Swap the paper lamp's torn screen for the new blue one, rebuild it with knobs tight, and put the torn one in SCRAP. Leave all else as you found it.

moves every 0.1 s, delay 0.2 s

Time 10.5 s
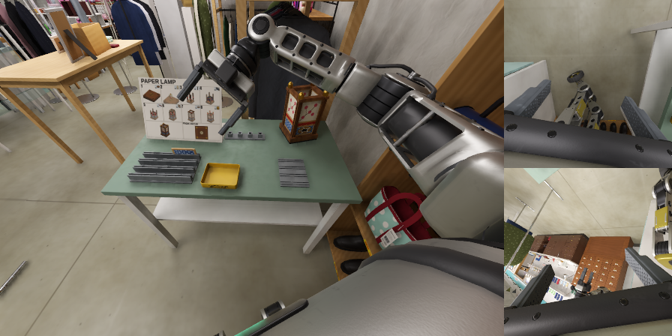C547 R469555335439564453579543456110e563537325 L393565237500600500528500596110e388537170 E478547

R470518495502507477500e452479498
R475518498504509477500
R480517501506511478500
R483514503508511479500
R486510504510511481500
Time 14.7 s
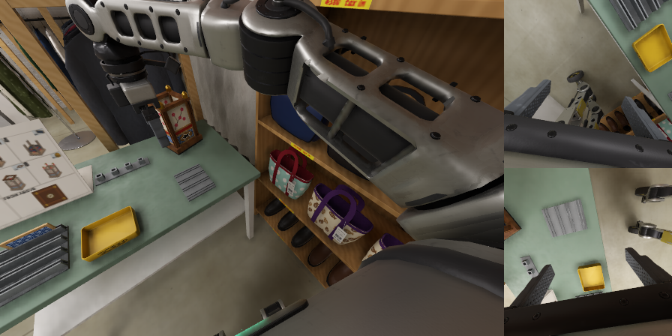C547 R445565337500600500560500420110e511515313 L393565237500600500528500596110e387537173 E478547

B562500500
B562500500
B560500500
B554500500
L500500499 B545500500
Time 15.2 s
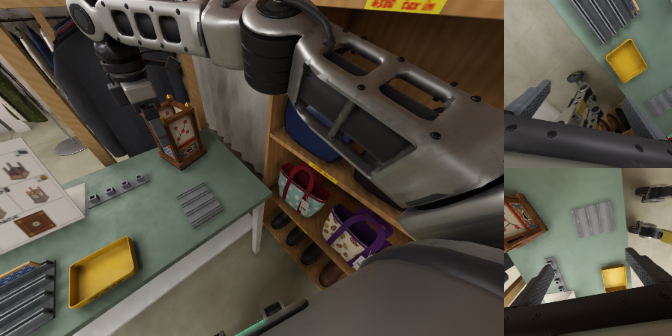C547 R445565337500600500560500420110e511515313 L393565237500600500528500596110e387537173 E478547

R500499499 B534500500
B521500500
hold
hold
B500500500
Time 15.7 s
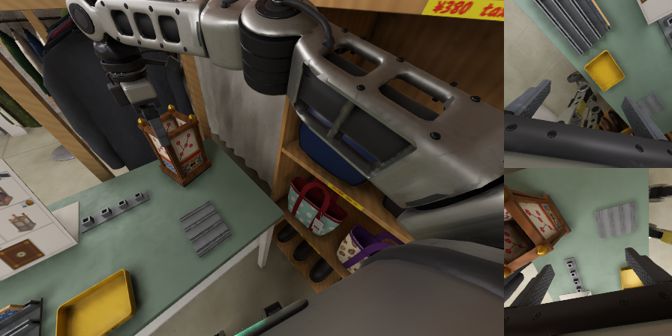C547 R445566337500600499560499420110e512515309 L393565237500600500528500596110e389537170 E478547

R501500500
hold
R501500502 B501500502
R501499500 L500500498
R501500500500501500500 L500500498 B500500503
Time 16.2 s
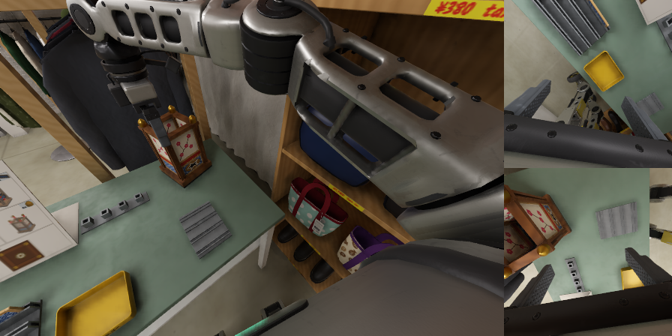C547 R446565337500600500560500420110e512515310 L393565237500600500528500596110e388537170 E478547

R502500501 L500500499 B500500504
R503500501 L500500499500499500500 B500500505
R503500501 L499500498 B500500505
R503500502500501500500 B500500506
R504500503 L500500499 B500500507
